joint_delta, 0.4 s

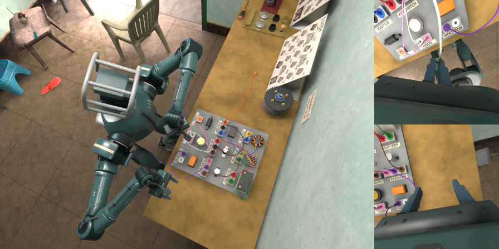R joints 114 73 -89 139 90 -91 67, 365 -254 172, 42 -1 -91, -1 -100 1, 70. L joints 138 15 -105 113 136 -76 44, 289 9 203, -4 3 -100, -64 -77 0, 9. Torso joints 331. Base. Camera 555 -267 1231, -22 30 -93, 91 39 -9

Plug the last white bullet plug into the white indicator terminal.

R500499500500499499501500 L551371485509418688712492
